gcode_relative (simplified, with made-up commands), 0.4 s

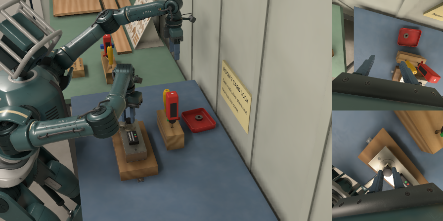R 379 66 969, 0 1 -100, 97 -24 -1, 25. L 550 334 1122, 0 0 -100, 28 -96 0, 70. Base. Camera 622 -1318 1932, -6 83 -55, 100 5 -2

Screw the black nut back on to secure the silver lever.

T1 G91 G1 X-0.1 Y0.0 Z0.0 A0.0 B0.0 C-37.3 S0.0
